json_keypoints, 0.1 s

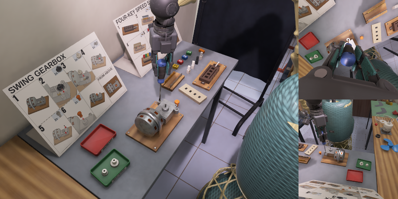R 542 80 247, 1 -1 -100, -70 -72 0, 31. Camera 190 639 761, 41 -56 -72, -81 -59 0
{"arm": {"points": [540.6, 81.0, 366.8, 559.6, 98.5, 246.9, 524.0, 61.9, 246.8]}}

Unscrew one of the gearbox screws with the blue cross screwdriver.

{"arm": {"points": [542.8, 80.6, 364.2, 544.5, 89.9, 244.2, 539.4, 70.5, 244.3]}}
